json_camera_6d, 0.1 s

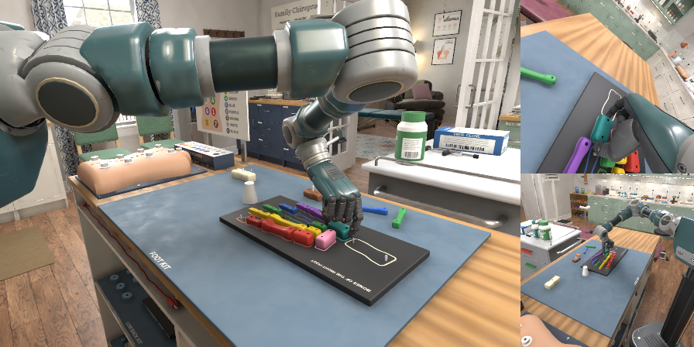R 171 111 681, 4 95 30, 56 23 -79, 32, tips 15 14 124, 15 76 125, 6 45 63, -10 42 56, -22 41 51. Base. Camera 362, -4 -95 -30
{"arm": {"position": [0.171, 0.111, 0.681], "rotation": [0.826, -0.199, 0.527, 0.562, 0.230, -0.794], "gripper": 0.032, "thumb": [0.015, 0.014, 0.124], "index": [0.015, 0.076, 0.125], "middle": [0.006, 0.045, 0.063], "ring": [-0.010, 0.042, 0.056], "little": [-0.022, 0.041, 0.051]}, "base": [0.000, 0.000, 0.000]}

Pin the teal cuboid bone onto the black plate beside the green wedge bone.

{"arm": {"position": [0.170, 0.110, 0.681], "rotation": [0.826, -0.199, 0.527, 0.562, 0.231, -0.794], "gripper": 0.033, "thumb": [0.015, 0.013, 0.124], "index": [0.015, 0.078, 0.125], "middle": [0.006, 0.045, 0.063], "ring": [-0.011, 0.042, 0.057], "little": [-0.021, 0.041, 0.052]}, "base": [0.000, 0.000, 0.000]}
